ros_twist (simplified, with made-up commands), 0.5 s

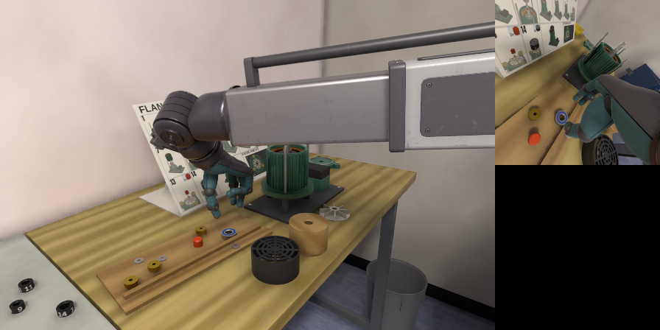R 697 60 900, 0 0 -100, -1 -100 0, 45, tips 15 17 122, 23 77 123, 6 77 123, -9 32 78, -18 32 70. Base. Camera 296 500 1194, 58 -74 -33, -80 -60 -4

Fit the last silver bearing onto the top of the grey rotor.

twist: {linear: {x: 0.001, y: 0.000, z: -0.105}, angular: {x: 0.00, y: 0.00, z: 0.00}}
gripper: {position: 0.045}
thumb: {thumb_x: 0.000, thumb_y: 0.000, thumb_z: 0.000}
index: {index_x: 0.000, index_y: 0.000, index_z: 0.000}
middle: {middle_x: 0.000, middle_y: 0.000, middle_z: 0.000}
ring: {ring_x: 0.000, ring_y: 0.000, ring_z: 0.000}
little: {little_x: 0.000, little_y: 0.000, little_z: 0.000}
cmd_vel: {linear: {x: 0.000, y: 0.000}, angular: {z: 0.000}}
